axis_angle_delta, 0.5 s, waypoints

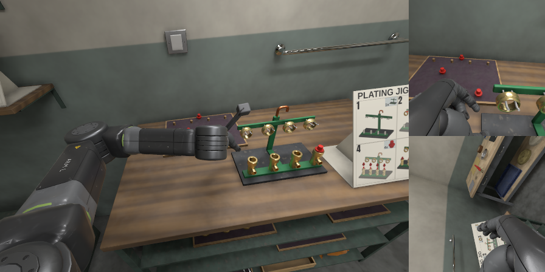R 408 -258 1339, 91 40 10, 40 -81 -43, 96, tips 15 -12 123, 21 106 124, 4 106 125, -13 107 122, -28 104 102. L 531 222 938, 54 -32 -77, -51 -86 0, 19, tips 15 -23 124, 15 -71 125, 7 -43 74, -10 -40 66, -21 -39 60. Base. Head 33 32. Camera 124 49 1317, 64 46 -61, 54 -84 -6

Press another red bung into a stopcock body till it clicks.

right position: 0.1 0.0 -0.1; rotation: 0.13 0.67 -0.73 0.1
left position: 8.9 8.0 -4.9; rotation: 0.11 0.12 0.99 1.4; gripper: 1.9; thumb: 0.0 0.0 0.0; index: 0.0 0.0 0.0; middle: 0.0 0.0 -0.1; ring: 0.0 0.0 0.0; little: 0.0 0.0 0.0
base: 0.0 0.0 0.0
head: -0.1 0.0
